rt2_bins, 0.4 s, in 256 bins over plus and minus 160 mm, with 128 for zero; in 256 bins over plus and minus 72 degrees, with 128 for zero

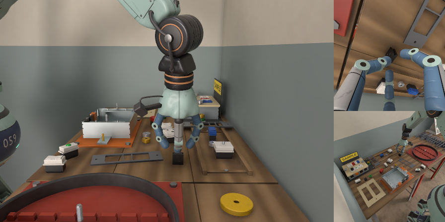R 535 -173 49, 2 18 -98, 9 98 18, 29, tips 0 -4 144, 28 15 147, -28 16 147. Base. Camera 464 -718 271, 8 97 -24, 100 -8 0

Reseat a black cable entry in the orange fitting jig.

0 130 141 130 115 129 127 201 128 128 128 128 128 128 128 128 128 128 128 128
